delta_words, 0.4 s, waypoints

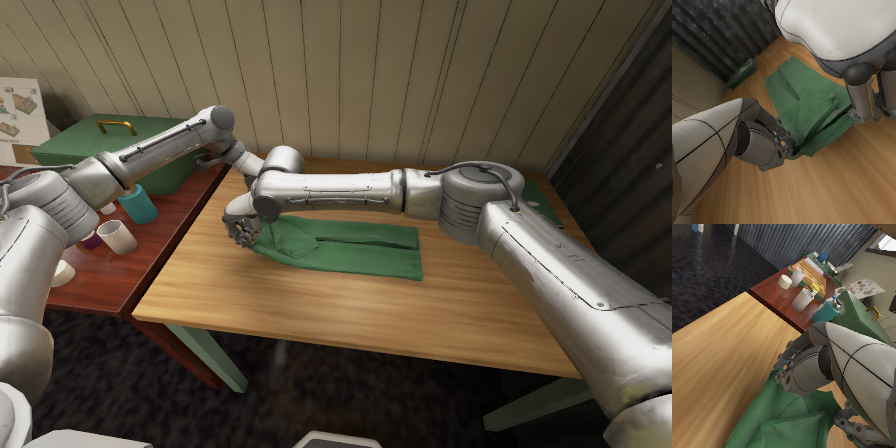R -213 516 441, 0 100 0, -99 0 13, 0, tips 18 47 132, 26 62 135, 6 60 134, -11 56 132. L -193 516 580, 0 100 0, -99 0 12, 0, tips 19 -51 131, 27 -61 136, 6 -60 133, -11 -57 131. Base. Head 7 46. Camera 592, 0 72 69, 100 0 0

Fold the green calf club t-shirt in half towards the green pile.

R right 6 up 12 tipaway 0 open 1t502523488i496483492m500494497r500500500 L right 6 up 12 tipaway 0 open 1t502480489i495519492m500506498r500501500 B500500500
